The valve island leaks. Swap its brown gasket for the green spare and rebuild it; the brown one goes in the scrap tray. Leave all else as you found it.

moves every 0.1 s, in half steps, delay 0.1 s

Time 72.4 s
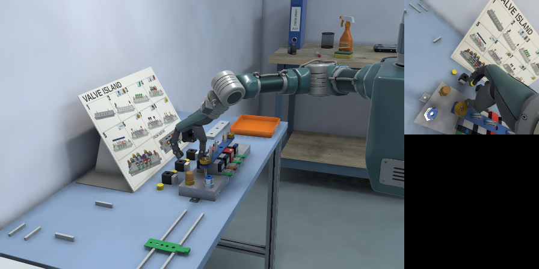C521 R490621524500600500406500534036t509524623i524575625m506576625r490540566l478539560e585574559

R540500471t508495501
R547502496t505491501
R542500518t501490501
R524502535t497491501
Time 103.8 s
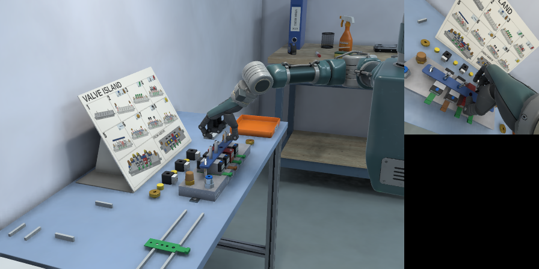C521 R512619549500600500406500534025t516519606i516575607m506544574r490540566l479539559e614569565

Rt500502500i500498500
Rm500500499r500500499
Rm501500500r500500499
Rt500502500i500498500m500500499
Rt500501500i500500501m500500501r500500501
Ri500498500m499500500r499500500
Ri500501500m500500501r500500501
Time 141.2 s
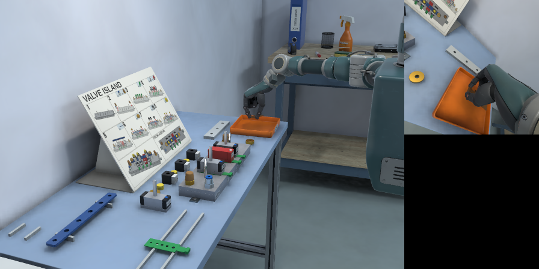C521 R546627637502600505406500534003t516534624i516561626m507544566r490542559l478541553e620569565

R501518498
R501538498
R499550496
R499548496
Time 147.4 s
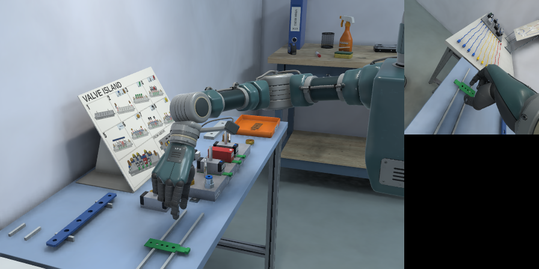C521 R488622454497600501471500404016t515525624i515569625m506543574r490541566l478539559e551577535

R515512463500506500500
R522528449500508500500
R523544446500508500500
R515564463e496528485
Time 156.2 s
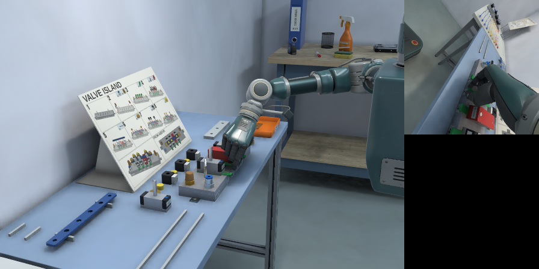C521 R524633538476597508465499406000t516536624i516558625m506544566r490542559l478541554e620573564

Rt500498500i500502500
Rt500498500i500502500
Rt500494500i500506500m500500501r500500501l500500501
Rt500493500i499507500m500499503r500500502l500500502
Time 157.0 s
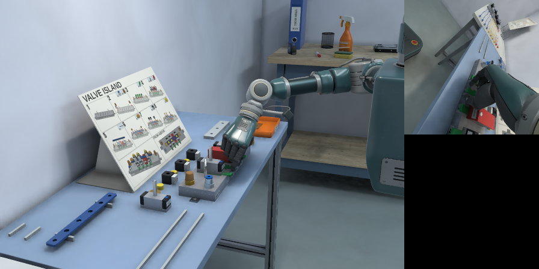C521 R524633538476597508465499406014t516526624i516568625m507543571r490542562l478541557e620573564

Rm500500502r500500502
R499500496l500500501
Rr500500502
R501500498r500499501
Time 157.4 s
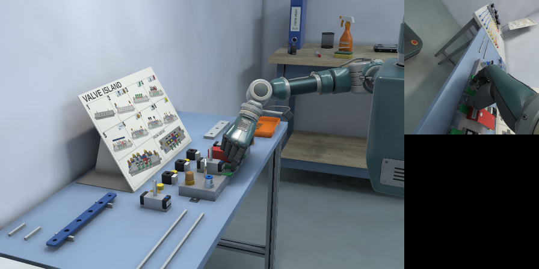C521 R523633538476597508465499406015t515526624i515568625m507543574r490542564l478540558e620573564

Rr500499501l501499501
Rr500499501
hold
hold
R501478498
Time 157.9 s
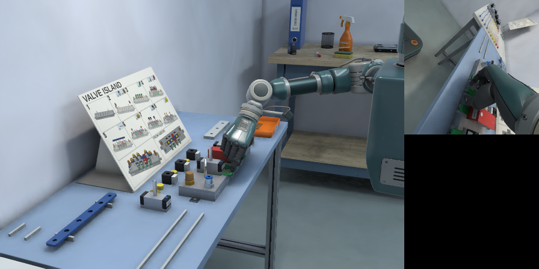C521 R524633538476597508465499406015t515526624i515568625m507543574r490541566l479540559e620573564

R501458498
R501454496
R501464496
R501480498
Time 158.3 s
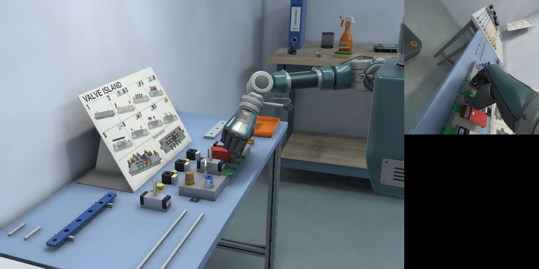C521 R524626538476597508465499406015t516526624i515568625m507543574r490541566l479540559e621571565

hold
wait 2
Rt499498501i500502501m500500501
Rt499491502i501511502m499501512
Rt499478502i503523502m498512532
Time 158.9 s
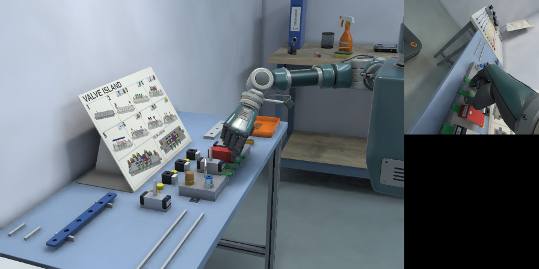C521 R524625538476597508465499406019t515523625i516572626m506543577r490541566l479540559e621571565

Rt500469499i506530499m497537546
Rt501472497i506524497m500558537
Rt501482497i505515497m502546517
Rm502529502
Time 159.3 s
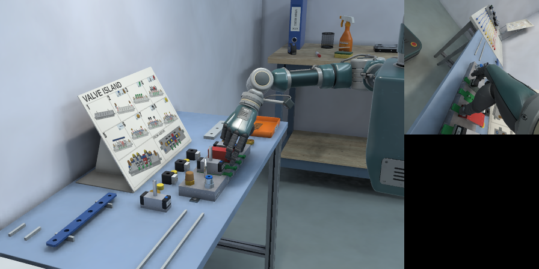C521 R524625538476597508465499406094t515490623i522604625m505595626r490541566l479540559e621571565

Rm501511500
hold
hold
R494476493498512499500t500505501i500495501m500495500
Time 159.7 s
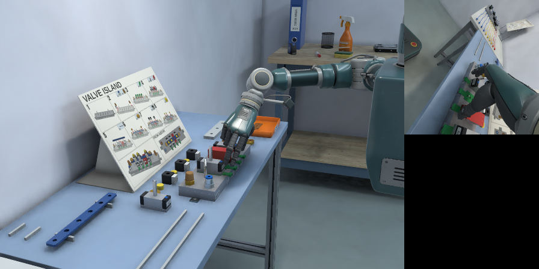C521 R524625538476597508465499406096t515487623i523606624m506606626r490541566l479540559e621571565

R486452485495526497500
R470438471495540497500t500505501i500494501
R454442458493550496500t500505501i501496500m500495500
R439458448491554496500t500506501m500498500
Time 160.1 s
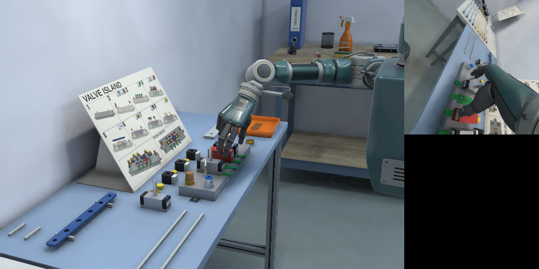C521 R518614533481598510442497419091t515493624i523599625m506600625r490541566l479540559e618569565

R434478443491556496500t500503500e438496499
R431490439491556496500t500502500i500499500m500499500
R428492436491558496500t500499500
R426496437491558496500
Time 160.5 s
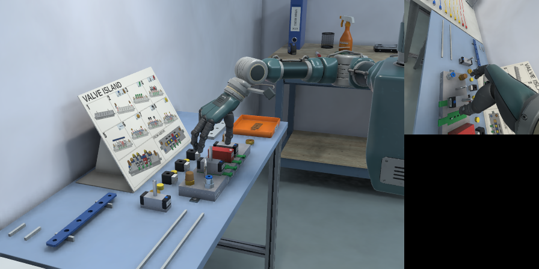C521 R503611522489599510415495448085t515497625i524597625m506598625r490541566l479540559e603569564

R426498437491558496500
R426506437491556496500
R423514435491556498500
R424522437491558498500e392518449
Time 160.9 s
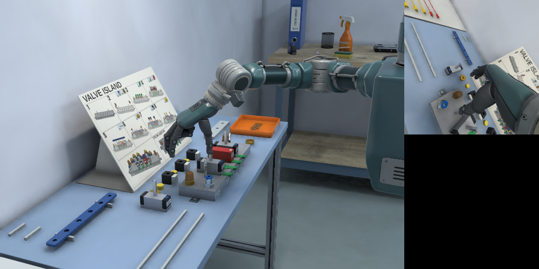C521 R488612509495600506401496486086t515496625i524597625m506598625r490541566l479540559e581572558

R429526440491558496500
R434530445493554496500
R441534449493548496500
R455528462495536497500
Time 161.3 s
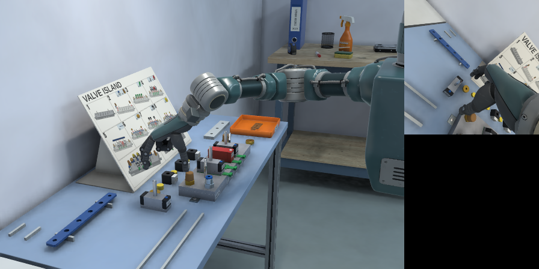C521 R472619496500600501404500527086t515496625i524597625m506598625r490541566l479540559e561576545

R473518476498522499500
R491510488500510500500
hold
R501500498
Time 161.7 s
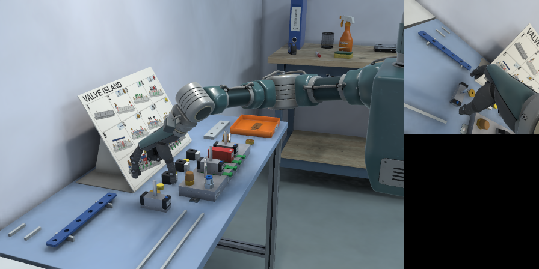C521 R470621494500600500406500534086t515496625i524597625m506598625r490541566l479540559e556578541

hold
hold
R500516498
R500536498
R500554500e506522499
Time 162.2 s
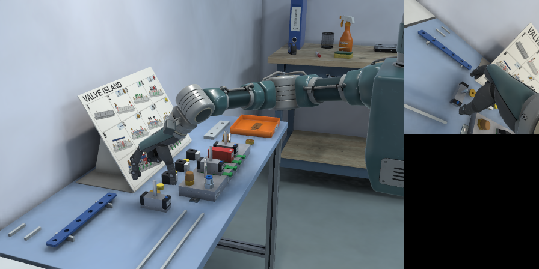C521 R470624494500600500406500534086t515496625i524597625m506598625r490541566l479540559e557580540

R500560500t500501500i500497500m500497500e508524498
R502556500t500504500i500496500m500495500e508524498
R501542498
R501522496t500503500
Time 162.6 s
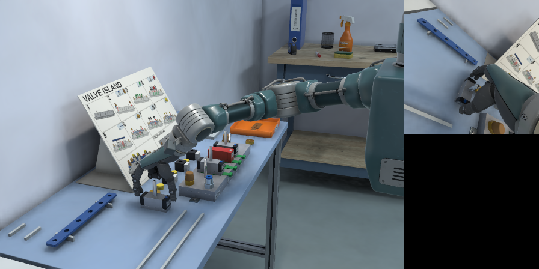C521 R470636494500600500406500534078t515500625i524593625m506593625r490541566l479540559e558584540

Rt500502500i500497500m500498500
Rt499500500i500499500m500499500
Rt500502500i500498500m500498500
Rt500507501i500496501m500496500r500500498l500500498
Rt500513501i499493501m500493500r500500497
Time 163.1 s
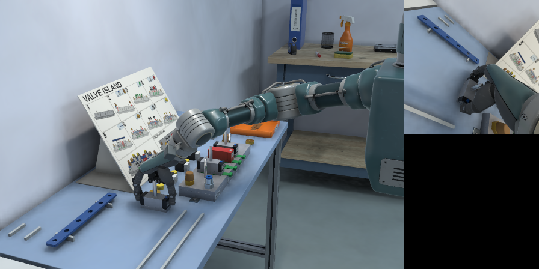C521 R470636494500600500406500534071t515504625i524590626m506590625r490541565l479540558e558585540

Rt500513500i499493500m500493499l501500497
Rr500500497
Ri500493500r500500497l501501498
Rt501513499i500493500m500494499l500500498
Rr500500497l500500498
Rm500494500l500500498
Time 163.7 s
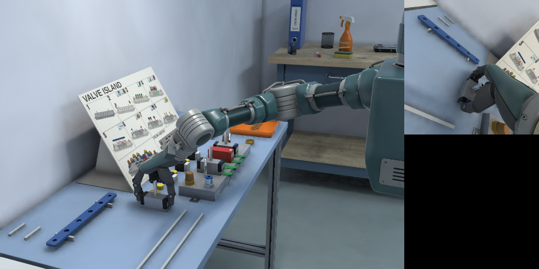C521 R470637494500600500406500534069t515505625i524589625m506589625r491540560l479540554e558585540

R502494500
R508474506t500513500r499501498l500501498
R514450515
R526428530
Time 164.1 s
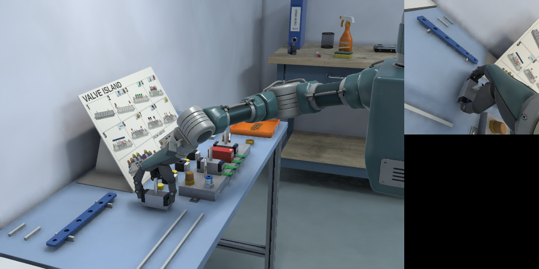C521 R472630497500600500406500534069t515505624i524589625m506589625r490541557l479541552e559583542

R538416544r500501499l500501499
R547414556e548456550
R553420561e556458550
R558432566r500501499e566464549
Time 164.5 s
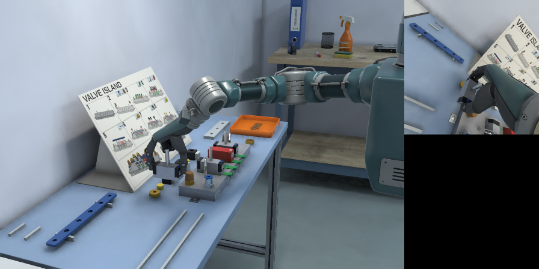C521 R480615507500600500406500534069t515505624i524589625m506589625r490542557l478542551e569575551

R562442571e577468548
R565448574
R565450576
R565450576
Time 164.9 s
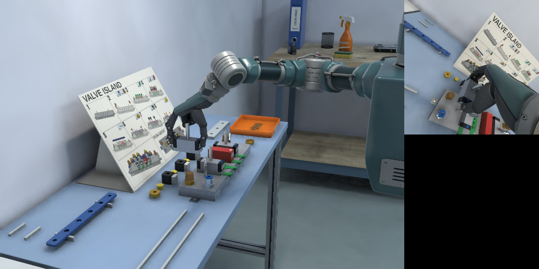C521 R493604523500600500406500534069t515505624i524589625m506589625r490543556l478542551e585569560

R563456575
R560480571
R553514563
R536558544e566510508
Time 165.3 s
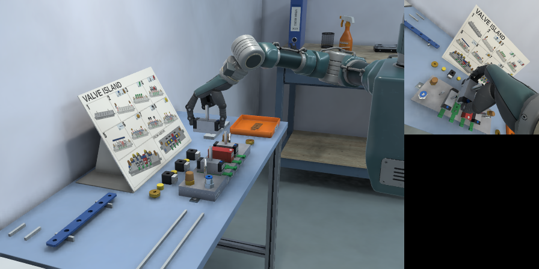C521 R505600538500600500406500534069t515505624i524589625m506589625r490543556l478542551e603567565

R520590522e542520502
R509600510e527526499
R508590508
R508564506
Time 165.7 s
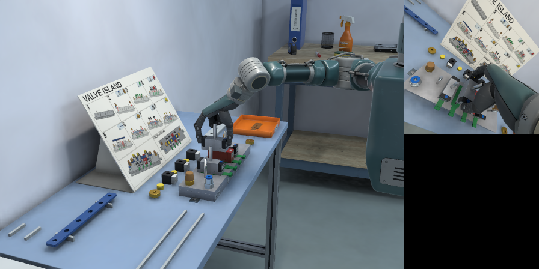C521 R508619542500600500406500534069t515505624i524589625m506589625r490543556l478542551e609572565

R507540502
R502516500
hold
R500498498
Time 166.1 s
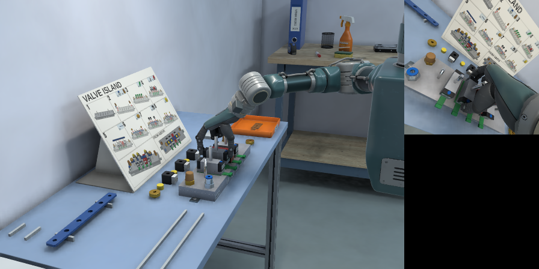C521 R509625543500600500406500534069t515505624i524589625m506589625r490543556l478542551e610573565

hold
R501498498
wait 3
R501502498500500502500
R501508496
R501512496
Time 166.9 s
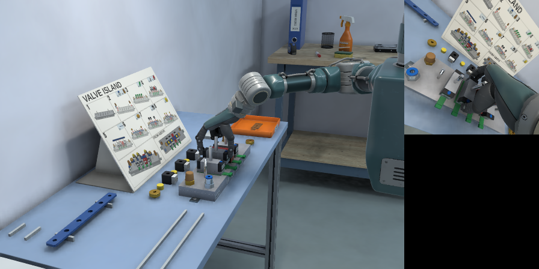C521 R509625543499600500406499534069t515505624i524589625m506589625r490543556l478542551e611574564

R499510496
R501510498
R501510498t502513500
hold
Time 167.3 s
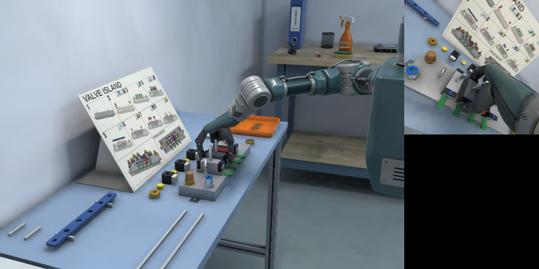C521 R509628543499600500406499534069t515505624i524589625m506589625r490543556l478542551e611575564

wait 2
Rt500507500i500496500m500497499
R501494498t499500500i500499500m500500501
R501472498t500499500i500501500m500501500
R499446494t500503500i500498500m500499500r500498510l501497508
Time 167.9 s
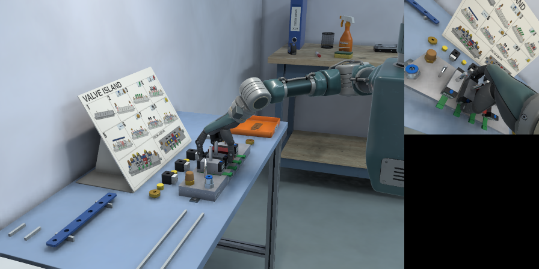C521 R509628543500600500406499534071t515504624i524590625m506590626r490543556l478542551e611574564

R485422483t501510500i500495500m500495499r500498509l501497507
R469414469502500500500t500515500i499493500m500493499r500499504l500499503
R451420455t500515499i499492500m500492499r500500497l500500498e431480495
R438436444t499500500i500496500m500497501r500500502l500500502e415482489
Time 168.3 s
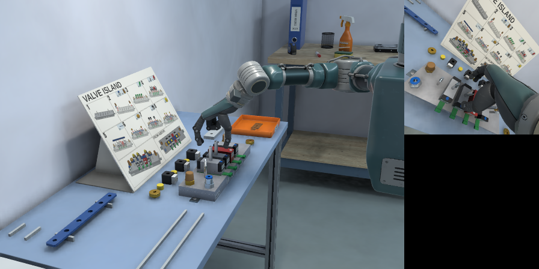C521 R503611538499600501406499534051t515517624i523583625m506583624r490541562l478539556e602571564

R426470437t500501500i501495500m500494501e406498481
R422502431t500502500i501495500e402508472
R420524430t500503500i500495500m500495500
R420528430t500503500i500495500m500495500
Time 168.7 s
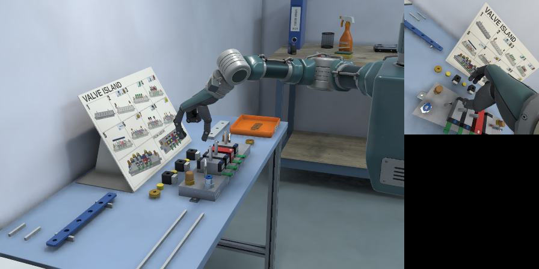C521 R489608526500600501406500534044t515518624i524577625m506578625r490540566l479539559e581571559

R420530430t500503500i500498500m500497500
R420530430t500501500i500498500
R420530430t500502500i500498500m500498500
R419530428t500508499i499495500m500495499r500500498l500500498e424514437
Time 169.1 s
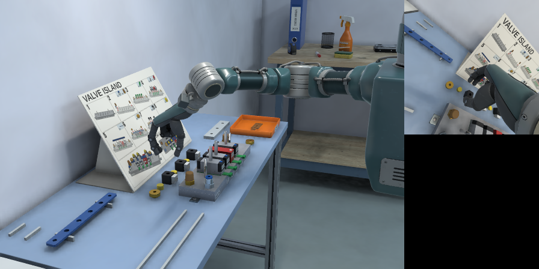C521 R472615512500600501406500534038t515521624i524574625m506575625r490540566l479539559e563575547

R420530430t500499500i500499500m500499500r500500501l501500500e424508431
R420530430t500498500i500501500r500500501l500500501e429508425
R420530430499500502500e431510419
R420530430e436508413
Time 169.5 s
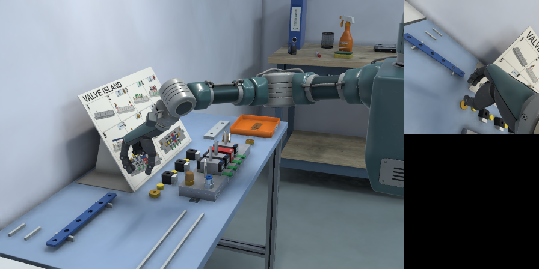C521 R453622496500600500406500534036t515521624i524573625m506573625r490540566l479539560e548577532

R418530432
R418528432
R425528435500500500500e448492387
R436526442e455482388
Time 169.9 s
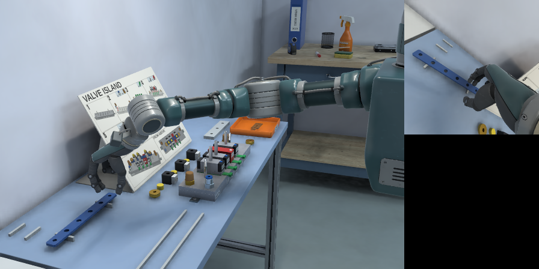C521 R437629482501600500406501534037t515521624i524573625m506573625r490540566l478539560e536577510

R453516461e471484410
R471508476
R487502491
hold
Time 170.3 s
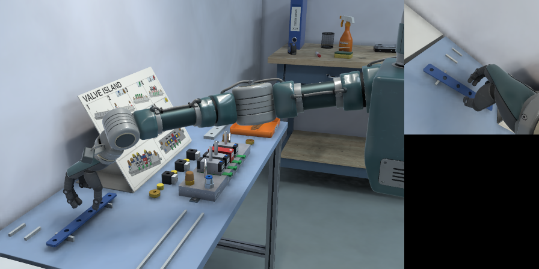C521 R430631476501600500406501534037t515521624i524573625m506573625r490540566l478539560e531574496

hold
R502498500500500502500
hold
hold
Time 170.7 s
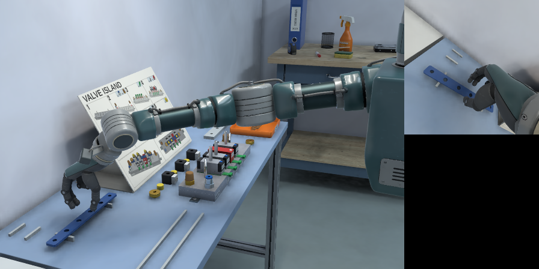C521 R430631476500600500406500534037t515521624i524573625m506573625r490540566l478539560e532574497

R504500499
hold
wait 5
R504498499
hold
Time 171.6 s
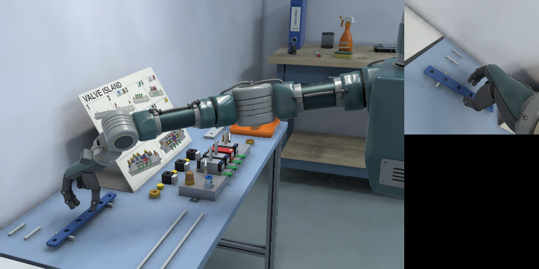C521 R430632476500600500406500534037t515521624i524573625m506573625r490540566l478539560e532575497

hold
R502498500
R502506500
R502520500
R504532499t500504500i500495500m500495500
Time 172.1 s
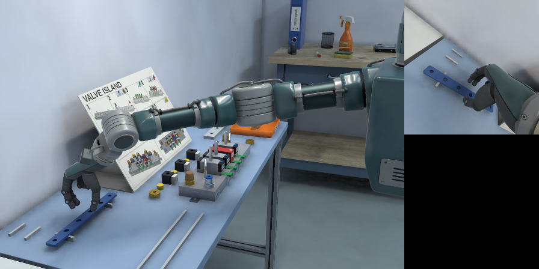C521 R430632476500600500406500534037t515521624i524573625m506573625r490540566l478539560e532575497

R502536500i500498500m500498500r500500499l501500499
R502528500t500501500m500498500r500499500l501500500
Rt500501500i500499500m500498500
Rt500508498i499495499m500495498r500500498l500500499
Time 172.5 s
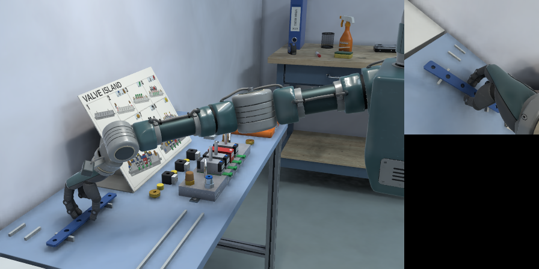C521 R430639476500600500406500534032t515524624i524571625m506570625r490540566l479539560e532578495

R504498499t500504500i500495500m500496500r500501500l499500500
Ri500496500m501496500l499500500
Rt500497501i500501501m500501501r500500501l500500501
Rt501506499i500499499m500498499r500500499l501500499
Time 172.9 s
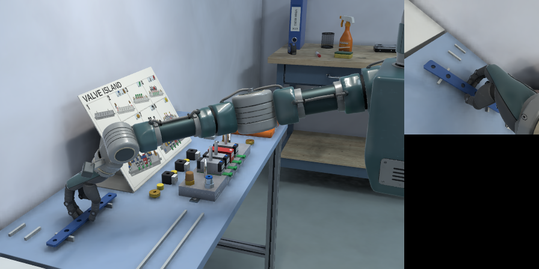C521 R430639476500600500406500534025t515526624i524567625m506566625r490541566l478539560e532578495

Rt501513496i499495498m500495497r500500497l501501497
Rt501519495i499490498m500491497
Rt501516495i499491498r500500497l501500497
Rt501515496r500500497l501500498
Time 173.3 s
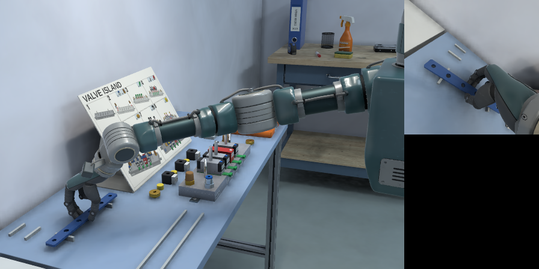C521 R430639476500600500406500534021t515530624i523566625m506566625r490541563l479540557e532578495

Rl500500498
Rm499492497r500500497l500500498
Rl500500498
Rt501516495r500501497l500501498
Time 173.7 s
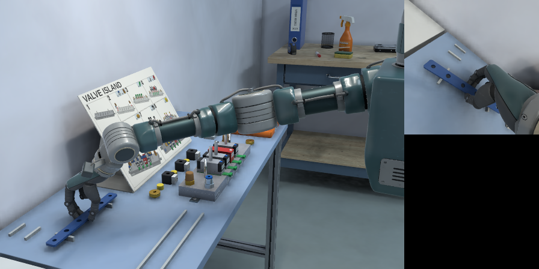C521 R430639476500600500406500534021t515529624i523565625m506565625r490541558l479540553e532578495

hold
hold
R504486499r499501498l500501498
R504468501
R512436507
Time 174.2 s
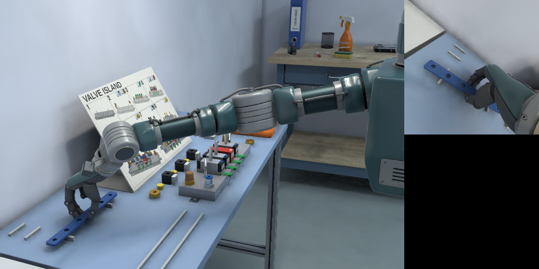C521 R430636477500600500406500534021t515529624i523565625m506565625r490542556l478541551e532577496

R520408513
R530394521e508448564
R538396527e514442569
R552412540e525454580
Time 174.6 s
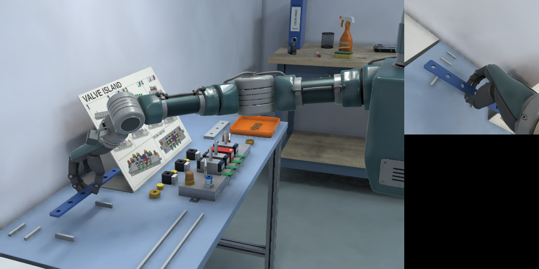C521 R436615482499600500406499534021t515529624i523565625m506565625r490542556l478542551e534568509

R565434553e538470591
R577462565
R584484571
R587496575
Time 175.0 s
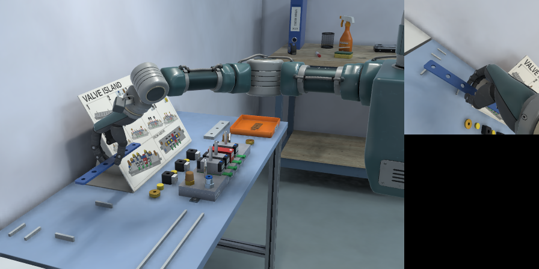C521 R449608493499600500406499534021t515529624i523565625m506565625r490542556l478542551e544564529

R587498575
R587498573e579500581
R587498573
R587498575
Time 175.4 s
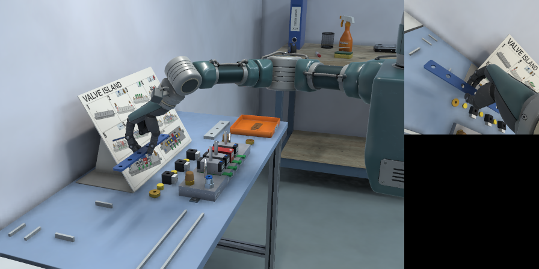C521 R469607511499600500406499534021t515529624i523565625m506565625r490542556l478542551e560565547

R587498575
R587498573
R586498571e597498547
R584498571e597492541
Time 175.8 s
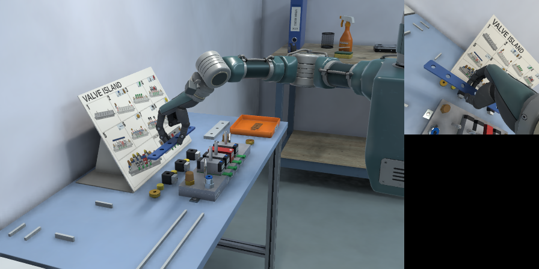C521 R487606527499600500406499534021t515529624i523565625m506565625r490542556l478542551e580566559

R585498573e607492537
R587498573
R584496569
R574512562
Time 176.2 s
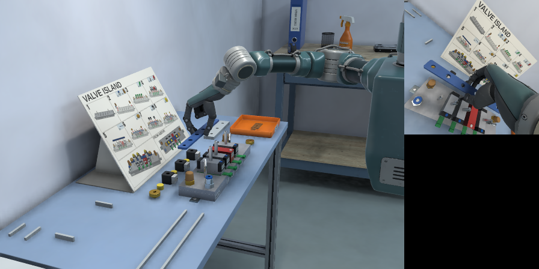C521 R502606540499600500406499534021t515529624i523565625m506565625r490542556l478542551e602564565

R561524550
R540530533
R520526515
R507516504
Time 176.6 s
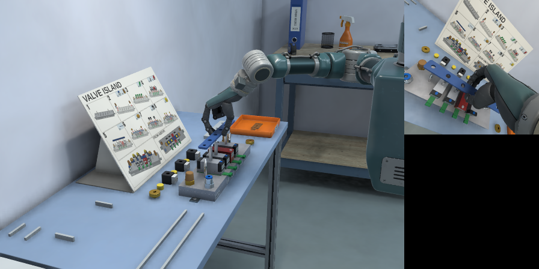C521 R511612548500600500406500534021t515529624i523565625m506565625r490542556l478542551e614565566

hold
hold
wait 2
R499502496498498500500
R497506497496498501500
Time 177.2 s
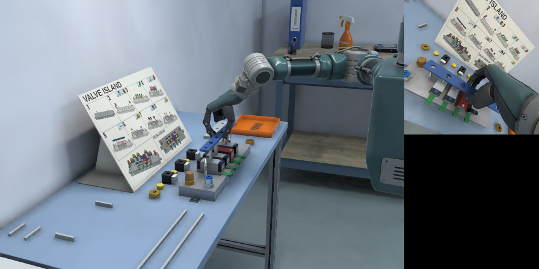C521 R511613549500600499406500533021t515529624i523565625m506565625r490542556l478542551e614566566

R498508499
R500508498499498502500
R501508498
R501508498
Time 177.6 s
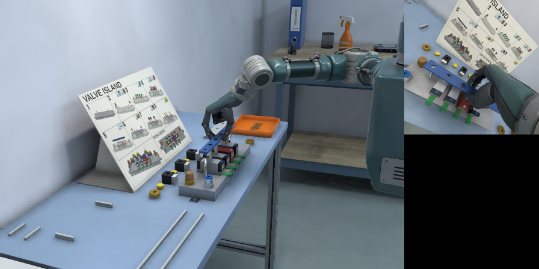C521 R511615549499600498405499532021t515529624i523565625m506565625r490542556l478542551e615566565

hold
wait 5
R499498496
hold
hold
